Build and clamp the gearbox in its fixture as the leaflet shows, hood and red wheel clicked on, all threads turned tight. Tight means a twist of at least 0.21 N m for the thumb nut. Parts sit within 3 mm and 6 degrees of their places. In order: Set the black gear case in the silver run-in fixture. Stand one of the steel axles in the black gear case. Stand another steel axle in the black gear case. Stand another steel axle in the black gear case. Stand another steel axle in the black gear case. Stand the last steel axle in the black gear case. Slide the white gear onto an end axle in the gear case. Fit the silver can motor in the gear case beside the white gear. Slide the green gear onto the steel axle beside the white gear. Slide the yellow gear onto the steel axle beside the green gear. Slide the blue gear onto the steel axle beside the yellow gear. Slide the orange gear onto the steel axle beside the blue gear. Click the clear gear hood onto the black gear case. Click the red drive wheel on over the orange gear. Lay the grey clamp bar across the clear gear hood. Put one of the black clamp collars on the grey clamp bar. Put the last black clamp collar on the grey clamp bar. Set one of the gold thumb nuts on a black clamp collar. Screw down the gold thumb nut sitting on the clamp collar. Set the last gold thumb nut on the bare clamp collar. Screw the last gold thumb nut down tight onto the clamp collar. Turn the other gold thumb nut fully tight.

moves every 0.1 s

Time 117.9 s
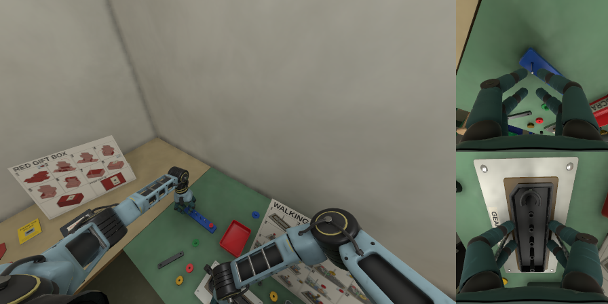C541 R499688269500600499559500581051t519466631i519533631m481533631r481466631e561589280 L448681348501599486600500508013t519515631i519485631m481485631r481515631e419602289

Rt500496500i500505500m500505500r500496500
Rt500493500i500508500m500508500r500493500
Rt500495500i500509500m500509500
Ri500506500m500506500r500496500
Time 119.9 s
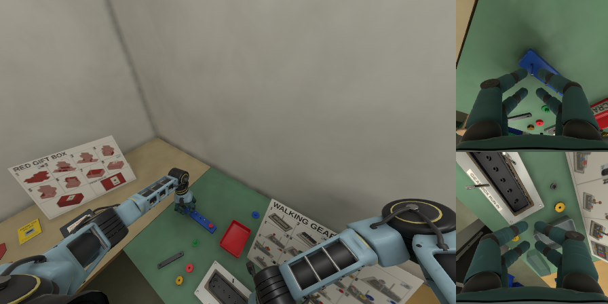C541 R527662256502600491593501536005t519488628i519509627m481510627r481491627e593575276 L447683348501599486600500508013t519515631i519485631m481485631r481515631e419602288

R561518470494535498500t500498502i500501502m500501502r500499502e568509435
R561518471494535499500t500494503i500508504m500508504r500492504e566509418
R561518471494535499500i500511505e561504405
R563518472494535499500e549493405
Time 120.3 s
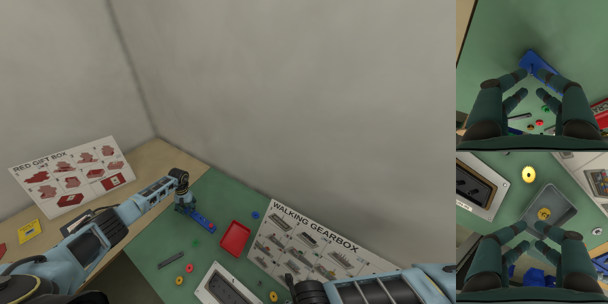C541 R546668247498599483600502497013t519484631i519513630m481514630r481487630e615578251 L447683348501599486600500508013t519515631i519485631m481485631r481515631e419602289

R564518472494535499500t500499500m500503501r500496501e536483410
R564518473495535500500e525474419
R564518474495535501500
R564518475495535502500
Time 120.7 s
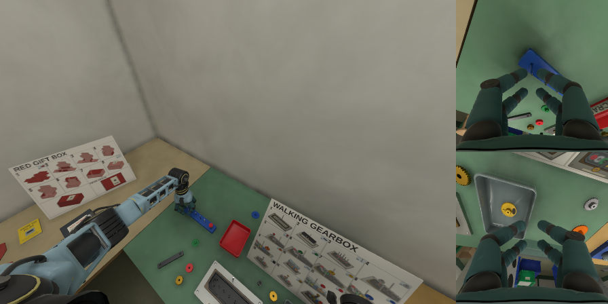C541 R564673239491597479593501463017t519483631i519516631m481517631r481483631e625571224 L447683348501599486600500508013t519515631i519485631m481485631r481515631e419602289

R563518475495535502500
R561517477496533502500
R557515479497531502500
R546512483498525502500
